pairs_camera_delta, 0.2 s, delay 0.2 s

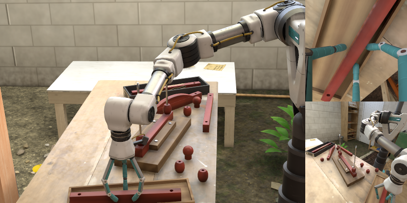R -86 295 1515, 4 92 39, 2 39 -92, 50, tips 0 -31 199, 27 16 199, -27 16 199. Base. Camera 1612, -4 -92 -39

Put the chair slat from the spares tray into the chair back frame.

position x=+0 y=+7 z=+3 rotation rx=+0.1 ry=-0.1 rz=+0.1 grip=-1 thumb thumb_x=+0 thumb_y=+1 thumb_z=+0 index index_x=-1 index_y=+0 index_z=+0 middle middle_x=+1 middle_y=+0 middle_z=+0 | base forward=+0 left=+0 turn_left=+0.0
